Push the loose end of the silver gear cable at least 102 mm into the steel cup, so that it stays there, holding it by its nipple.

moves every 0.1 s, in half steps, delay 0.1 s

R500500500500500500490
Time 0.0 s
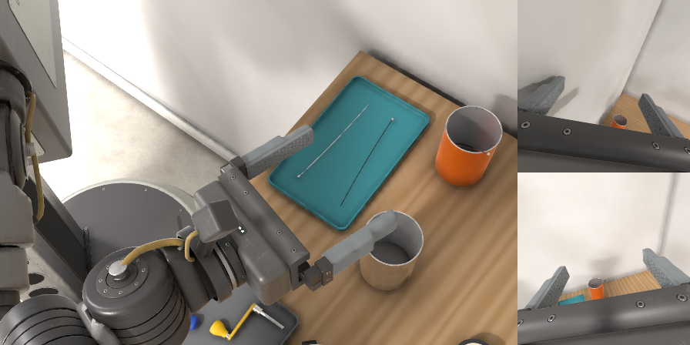C562 R511641325582507557557487419110e429680252 L503635443597507478478496402110e413566475

R503506508504496499500
R508518519514490500481
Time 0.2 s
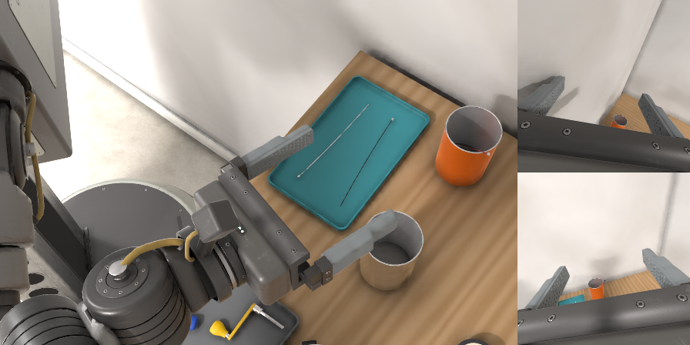C562 R511641326582506557558487419100e429681252 L503635443597507478478496402110e414566475

R514534534523484501500
R518552548527478501491
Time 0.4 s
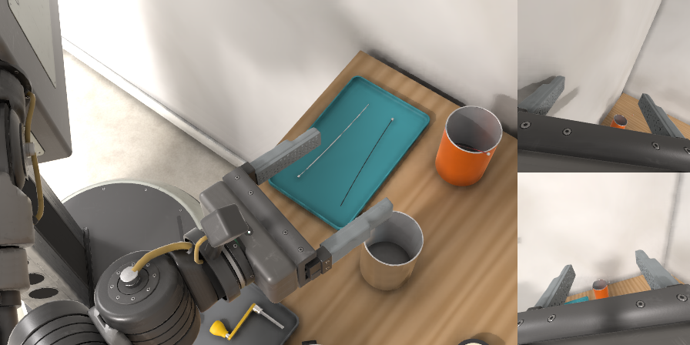C562 R512643328580503561561492421090e428683252 L503635443597507478479496402110e413566475

R521568563524474503500
R524580571516472506490
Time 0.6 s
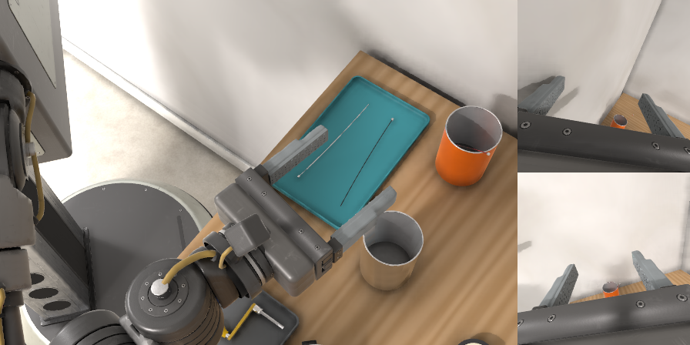C562 R515651335573497569569501427081e428692256 L503635443597507478479496402110e413566475

R522586575505476511500
R520592576493478515490
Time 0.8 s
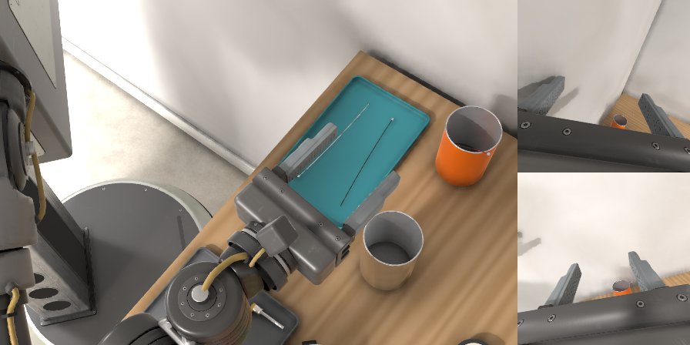C562 R517659342567498575575505434071e430695257 L503635443597507478479496402110e413566475

R516596576484484519500
R514600573478488520490
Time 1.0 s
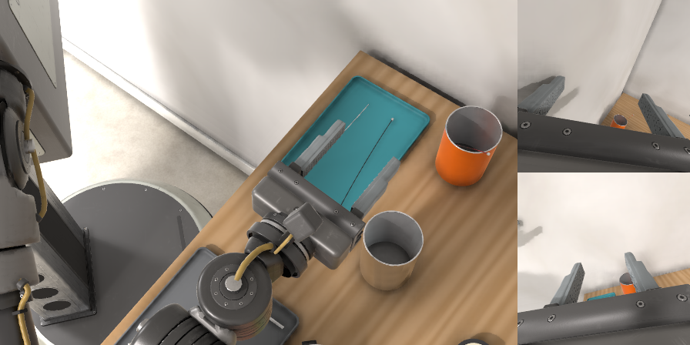C562 R519666348563503578578507437061e432695258 L503635443597507478479496402110e413566475

R507602570471490522500
R503598564467492523491
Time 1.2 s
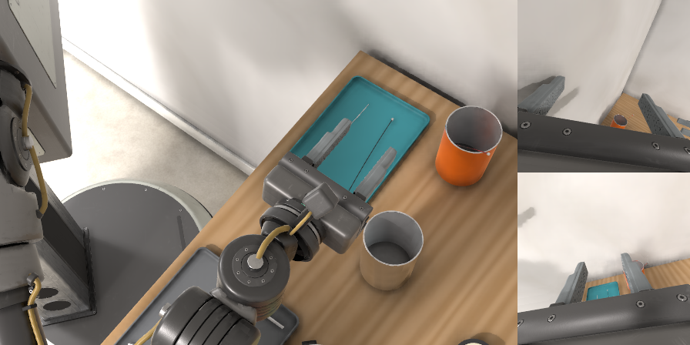C562 R520679357558517580580507440051e441690258 L503635443597507478479496402110e413566475

R496594558465496524500
R491590554465500524490
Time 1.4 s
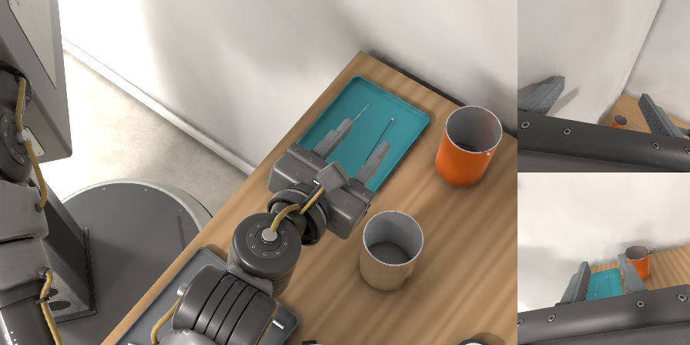C562 R520686362556527579580507441042e445689259 L503635443597507478479496402110e413566475

R483586550464500525500
R477582545465500524490
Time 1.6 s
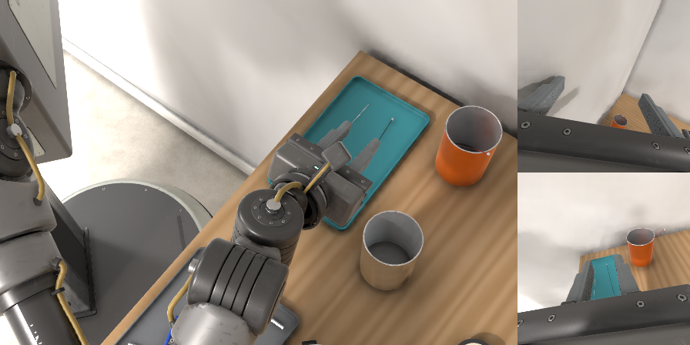C562 R518698369552544573580506440032e458690266 L503635443597507478479496402110e413566475

R469580540465502524500
R464578537465504524500e592486568
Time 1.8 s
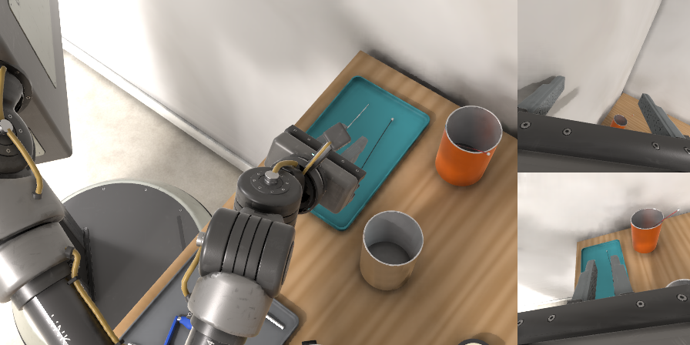C562 R516706373548556567579506439022e466691273 L503635443597507478479496402110e413566475

R460574530465504524500e592466568
R457572522465504524500e589454570
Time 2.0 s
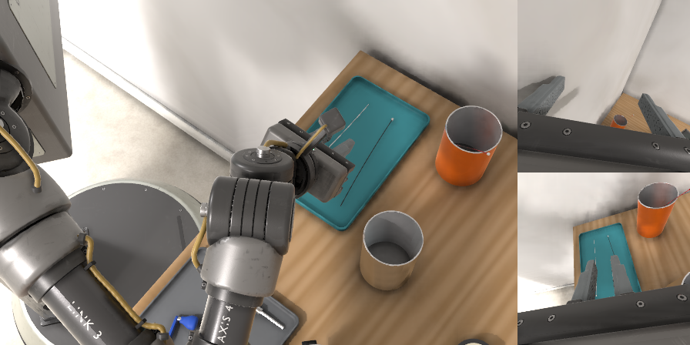C562 R512714376544567559577505437022e476689279 L503635443597507478479496402110e414566475

R452572518467504525500e584448573
R454572514467506525500e580438578
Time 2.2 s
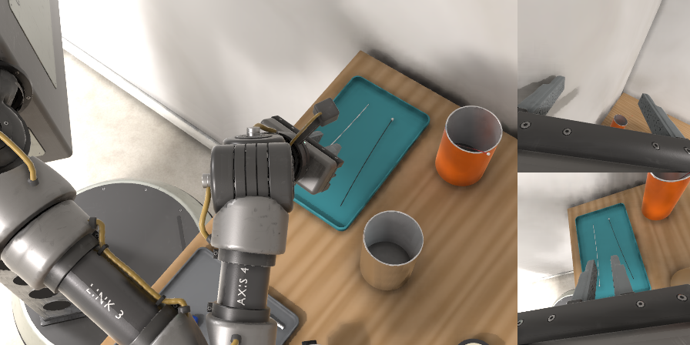C562 R507721378539577550576504435022e484684286 L503635443597507478479496402110e413566475

R460572508468506524500e568436575
R471570503469506522500e558452570
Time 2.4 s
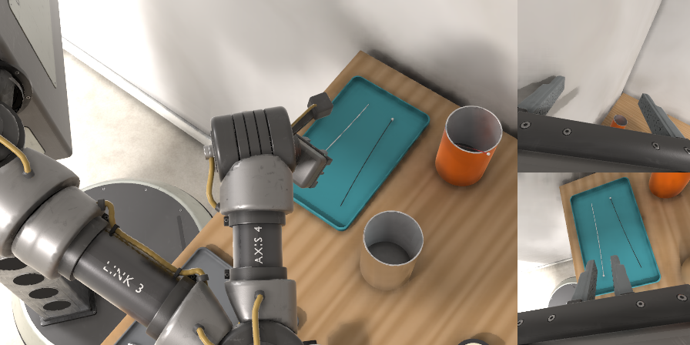C562 R504727379535583543575503434022e488681290 L503635443597507478479496402110e413566475

R483560500474506518500e543466563
R493542500482504512500e527482542
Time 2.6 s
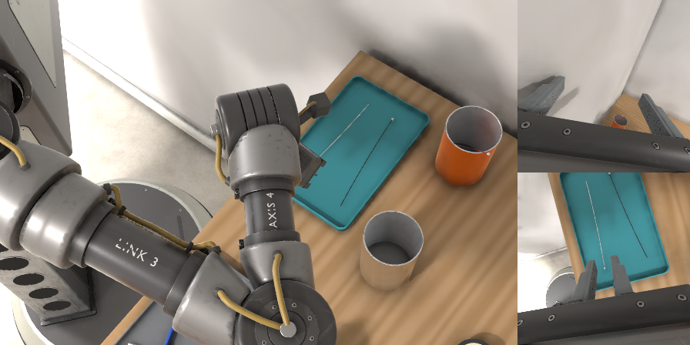C562 R501734380530590533573501432022e494675297 L503635443597507478479496402110e414566475

R497524499490502507500e513492523
R497510499
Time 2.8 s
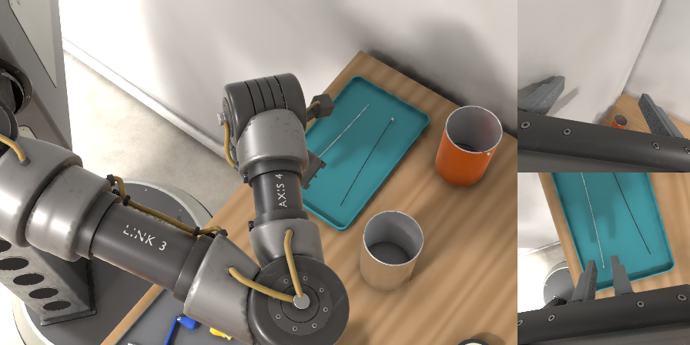C562 R501737380527592528572500431022e497673302 L503635443597507478478496402110e414566475

R497502499498500501500
hold
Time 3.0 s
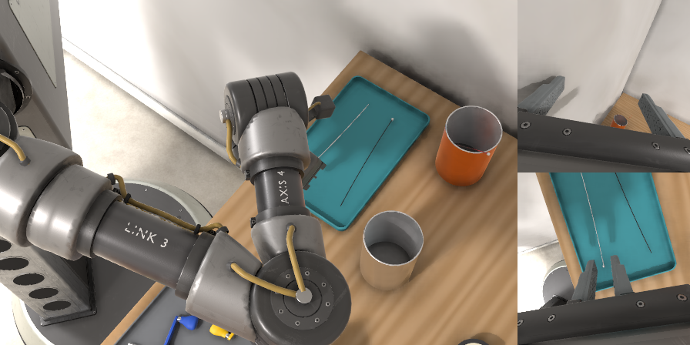C562 R501738379526593527572500431022e497673303 L503635443597507478478496402110e414566475

R500500500
hold
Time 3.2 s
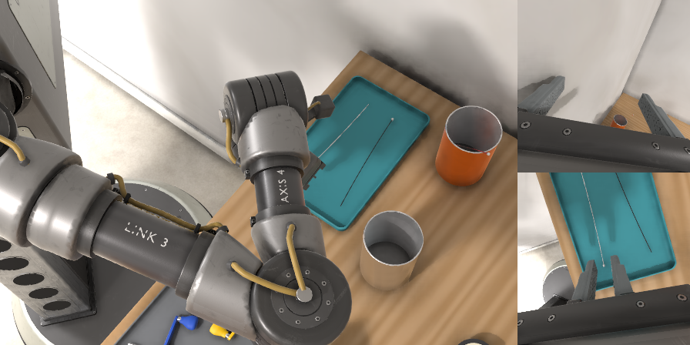C562 R501738379526593527572500431022e497673304 L503635443597507478478496402110e414566475

R501504502
R499510503e503492501
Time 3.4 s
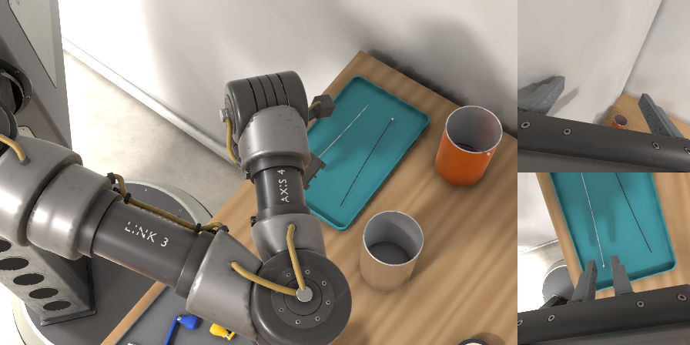C562 R501738379526593527572500431022e497673304 L503635443597507478478496402110e414566475

R499512503e503490501
R499510503e502492499
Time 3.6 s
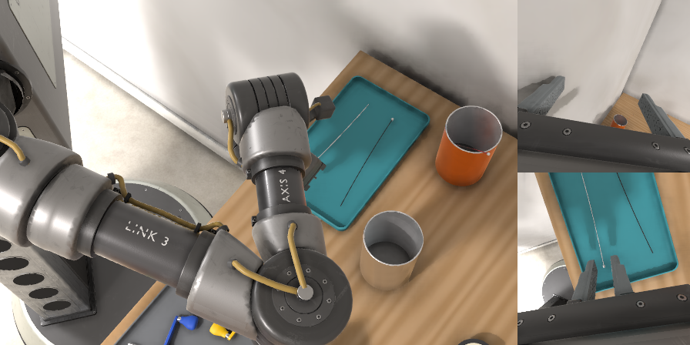C562 R501739380526593527572500431022e498673304 L503635443597507478478496402110e414566475

R499510503501500502500e498498501
R499510503e500496500
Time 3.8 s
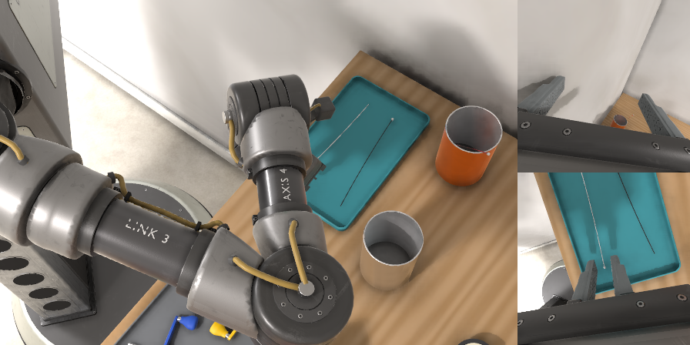C562 R501740380526593527572500431022e498672304 L503635443597507478478496402110e414566475

R499510503e501494502
R499510503e502492503
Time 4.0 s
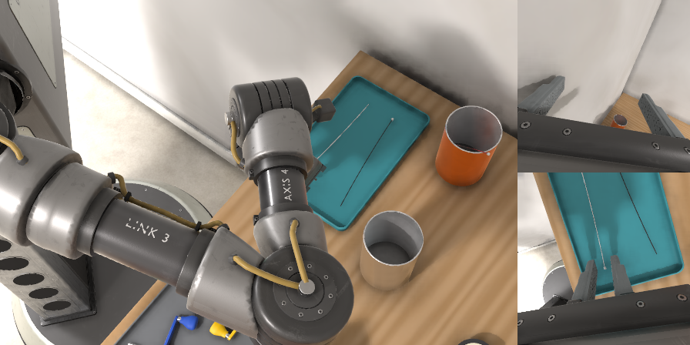C562 R501742380525593527572500431022e498671304 L503635443597507478478496402110e414566475

R498510501e501492502
R497508499e501490502
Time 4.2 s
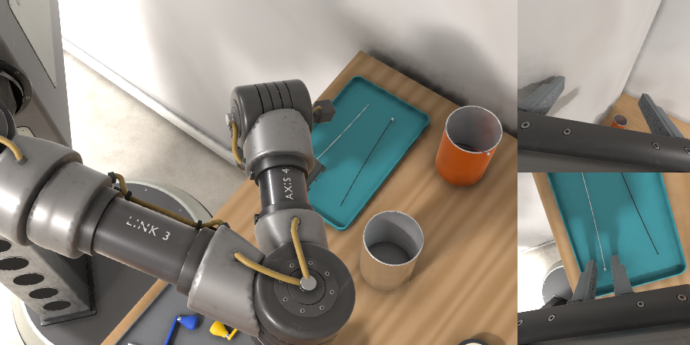C562 R501743381525593527572500431022e498670304 L503635443597507478478496402110e414566475

R497506499e501490502
R500506500e501490502
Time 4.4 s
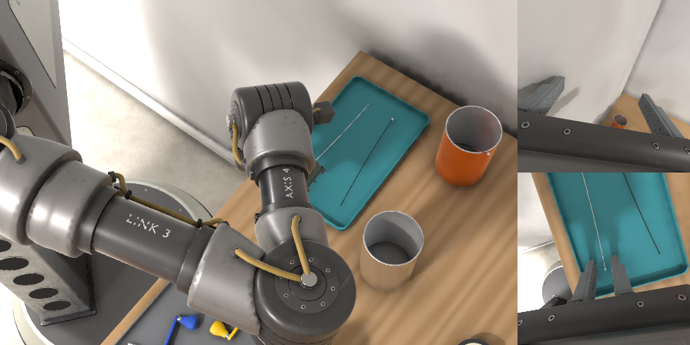C562 R500744380525593527572500431022e498669304 L503635443597507478478496402110e413566475

R500508500e501490502
R497508499e501492502
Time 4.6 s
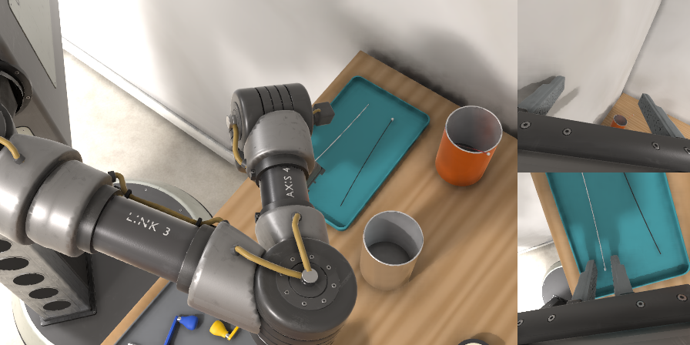C562 R500744380525593527572500431022e498669304 L503635443597507478478496402110e413566475

R497506499e501490504
R500500500e499504498
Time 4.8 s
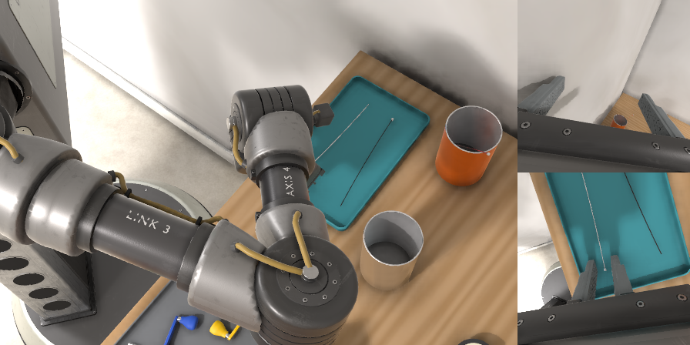C562 R500745380526593527572500431022e499668304 L503635443597507478478496402110e413566475

hold
R500500500
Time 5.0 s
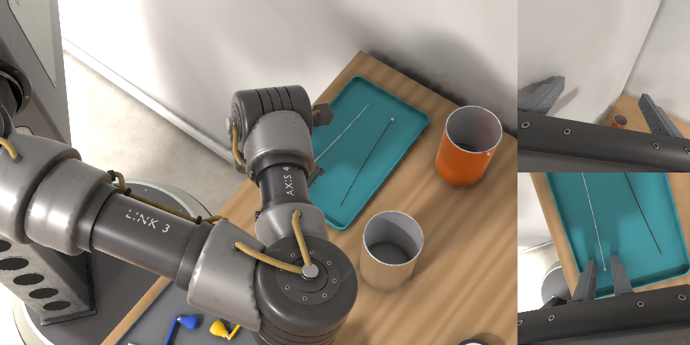C562 R500745380525593527572500431022e499668304 L503635443597507478478496402110e413566475

hold
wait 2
R500500500500500500478
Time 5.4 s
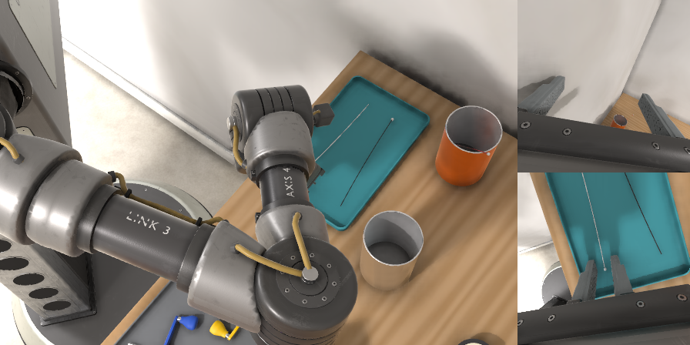C562 R500745380525593527572500431022e499668304 L503635443597507478478496402110e413566476

hold
hold
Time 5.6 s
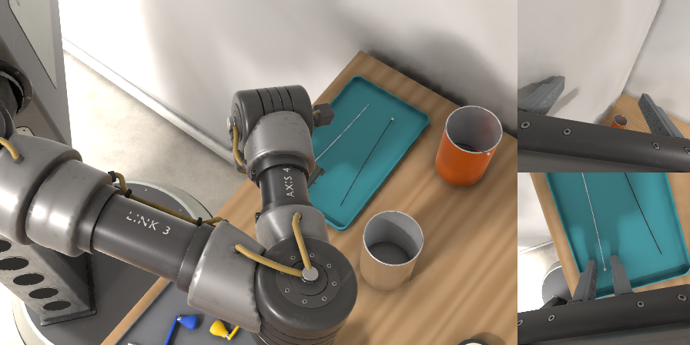C562 R500745380525593527572500431013e499668304 L503635443597507478478496402110e413566476

hold
hold
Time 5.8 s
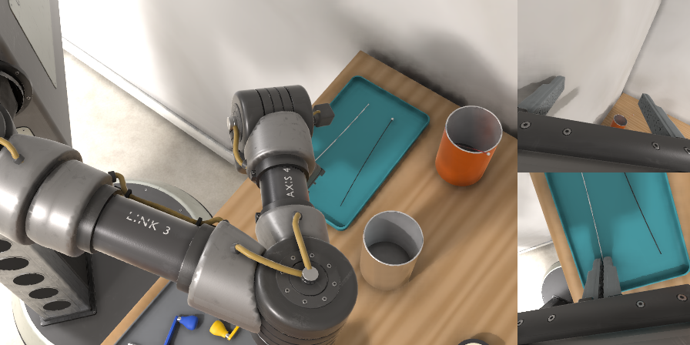C562 R500745380525593527572500431003e499668304 L503635443597507478478496402110e413566476

hold
R499480498497500499500e508468509
R499456496494498502500e512428518
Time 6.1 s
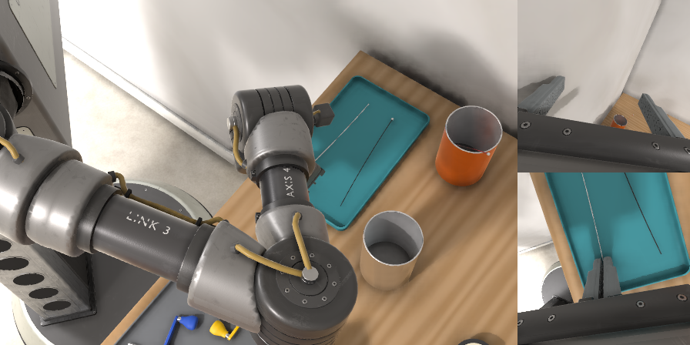C562 R500744380525593527572500431003e499668304 L503635443597507478478496402110e413566476

R502426492485492503500e514380531
R504408485479488505500e507350539
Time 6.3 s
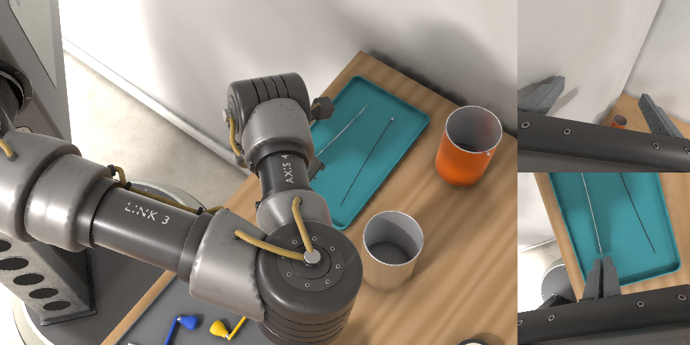C562 R500739380525594525573499432003e500662306 L503635443597507478478496402110e414566475

R507396475473486506500e493344536
R511390466470486509500e478348527
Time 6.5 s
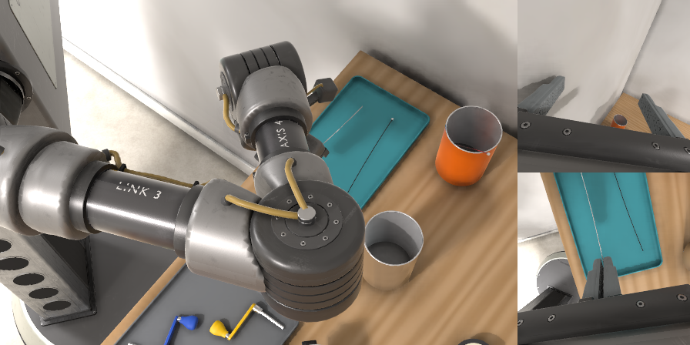C562 R501726377522596516577493437003e500639311 L503635443597507478478496402110e414566475

R515394458467484508500e465358524
R519398450467482508500e455366523
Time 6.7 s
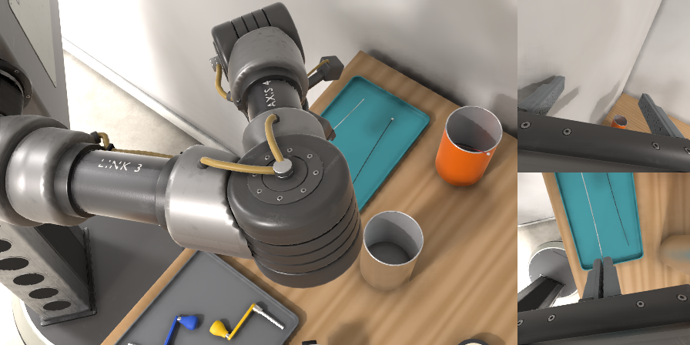C562 R503716373519598507581489442003e497625313 L503635443597507478478496402110e414566475

R520406445465482509500e453384523
R523410441465482509500e449396525
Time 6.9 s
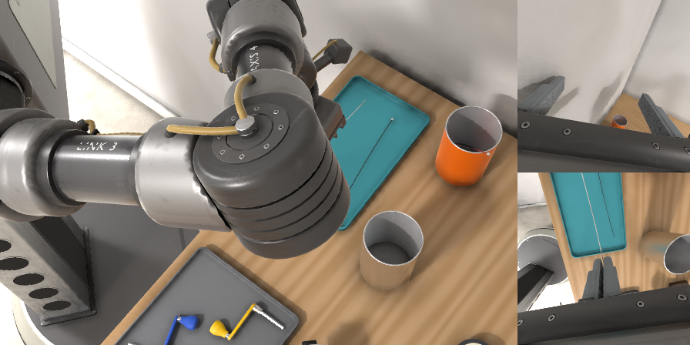C562 R504708369517599499584486447003e495619314 L503635443597507478478496402110e414566475

R526418436464482508500e453412530
R530422434464482508500e452418536
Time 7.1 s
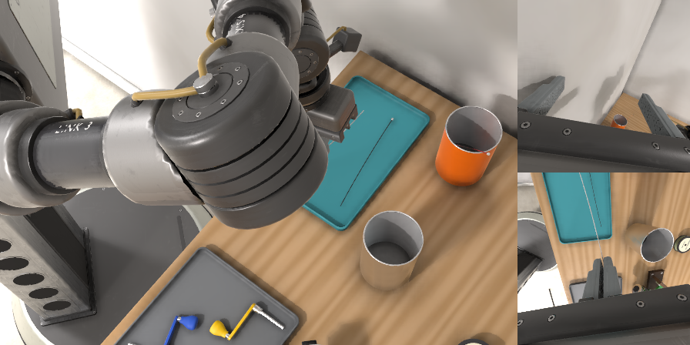C562 R507698361514598486588481456003e487604317 L503635443597507478478496402110e413566476

R530430431465482509500e457430539
R531434428465482509500e464444539
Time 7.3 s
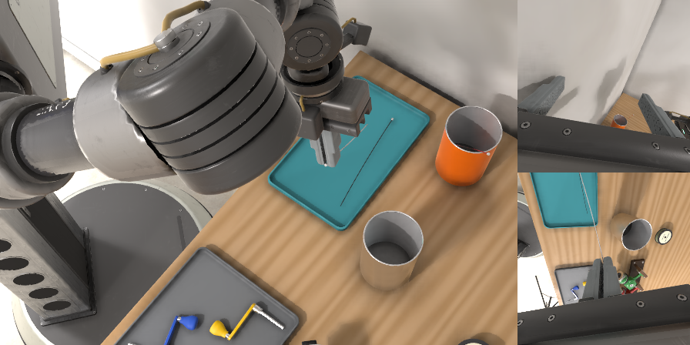C562 R509692356513597477590479462003e485600319 L503635443597507478478496402110e413566476

R532442427464482508500e467450544
R534448423466482507500e473460545
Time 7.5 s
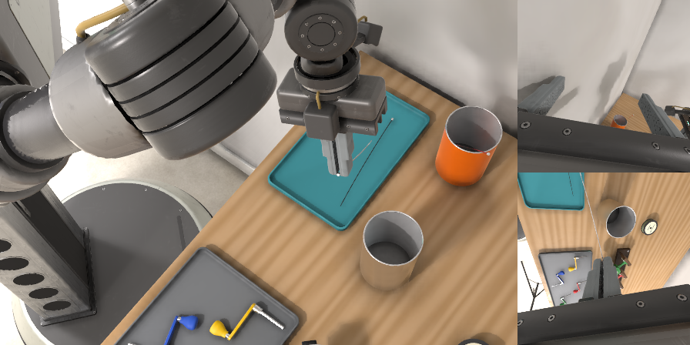C562 R513686349511594467593478471003e481594322 L503635443597507478478496402110e413566476

R536454422466482507500e482472541
R534462423466482507500e490482538
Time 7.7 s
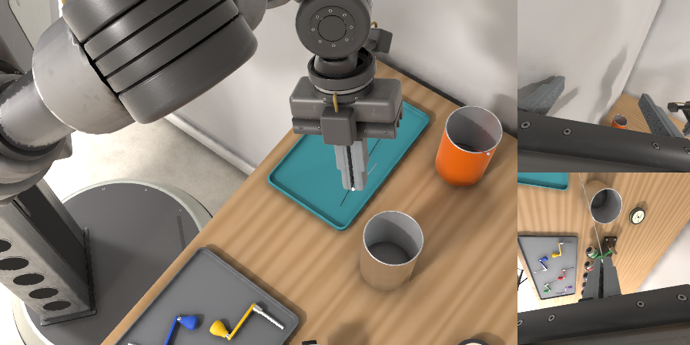C562 R516681341511589457595478479003e477589327 L503635443597507478478496402110e413566475

R533472429467484505500e500494532
R529480439472486505500e510508515
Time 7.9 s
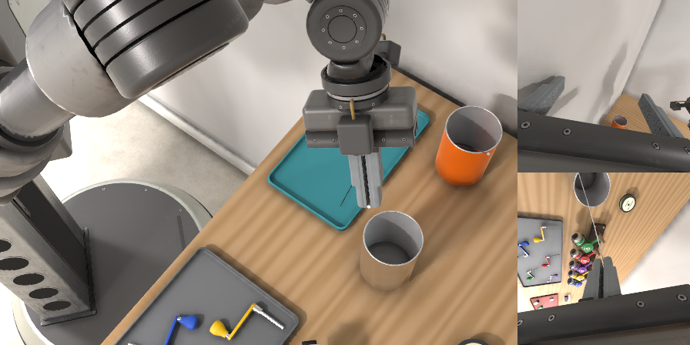C562 R520677333512584447597478488003e476587330 L503635443597507478478496402110e414566475

R521490456481488504500e514514500
R514496471487492502500e511512495
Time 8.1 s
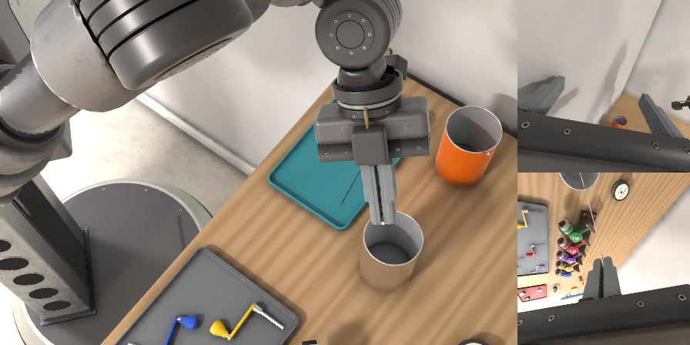C562 R523675328514579440598479494003e477588332 L503635443597507478478496402110e414566475

R507500485
R502500496
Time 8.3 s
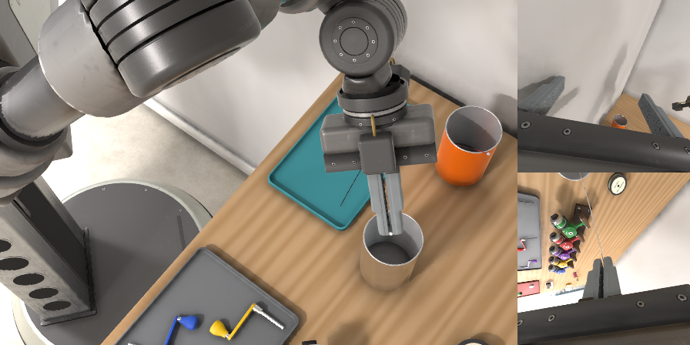C562 R524675325515577438598479497003e478590331 L503635443597507478478496402110e413566476

R500498500500498500500
hold
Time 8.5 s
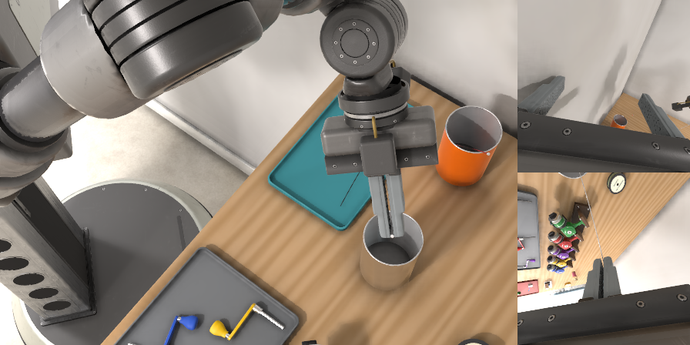C562 R524675325515577438598479498003e478590331 L503635443597507478478496402110e413566476

R500500500500500500500
hold
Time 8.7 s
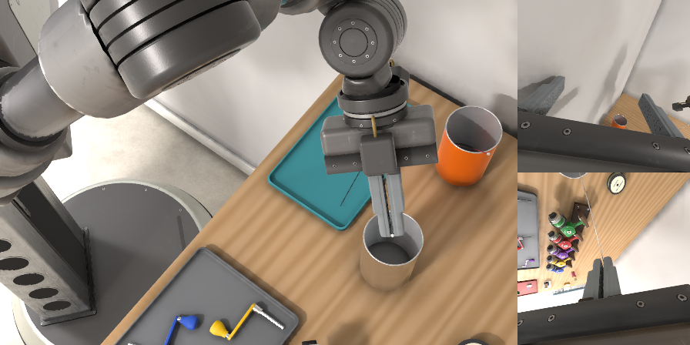C562 R524675325515577438598479498003e478589331 L503635443597507478478496402110e413566476

hold
hold
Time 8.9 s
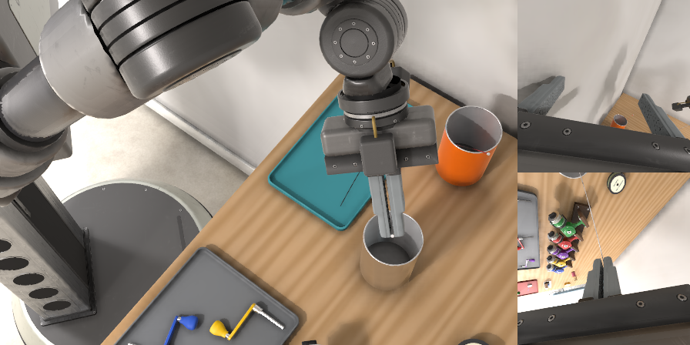C562 R524675325515577438598479498003e478590331 L503635443597507478478496402110e413566476

hold
hold
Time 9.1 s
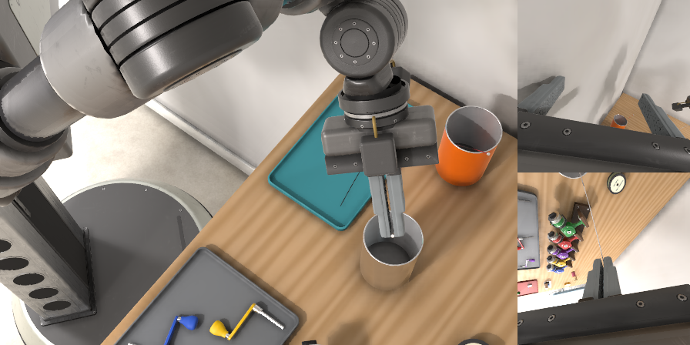C562 R524675325515577438598479498003e478590331 L503635443597507478478496402110e413566476

hold
R503518501498500501500
